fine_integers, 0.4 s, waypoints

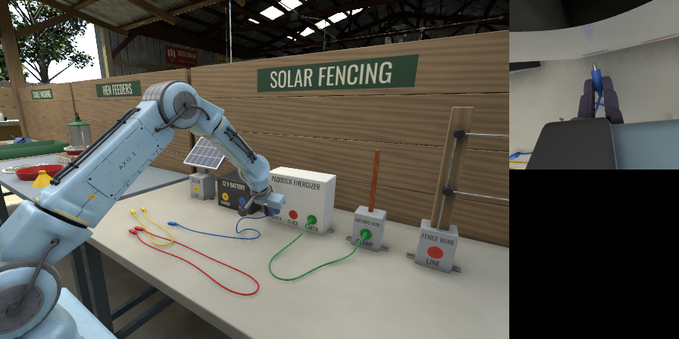R 717 -50 57, 43 0 -90, 0 -100 0, 11. Base. Camera 12 -487 427, 79 55 -25, 57 -82 0
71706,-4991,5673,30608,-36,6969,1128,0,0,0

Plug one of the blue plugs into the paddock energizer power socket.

72555,-5345,5796,30607,-45,6972,39,1,10,0
